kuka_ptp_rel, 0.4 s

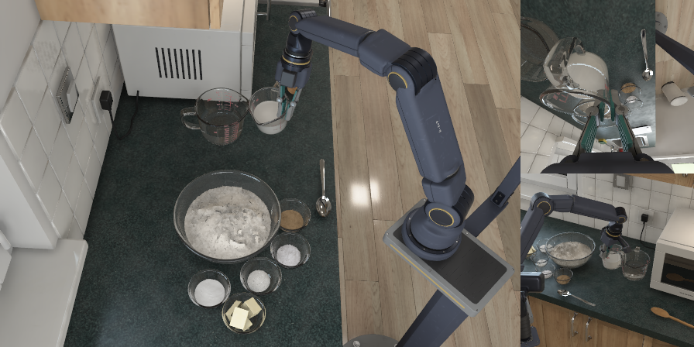R joints -14 27 -19 85 24 79 55, 533 69 200, -13 27 -95, -90 -43 0, 8. Camera -53 741 1182, 41 -42 -81, -68 -74 4

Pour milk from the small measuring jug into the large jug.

PTP_REL {A1 -2.58, A2 2.82, A3 -3.47, A4 -5.81, A5 -0.67, A6 -2.59, A7 15.46}
GRIP(0.0)
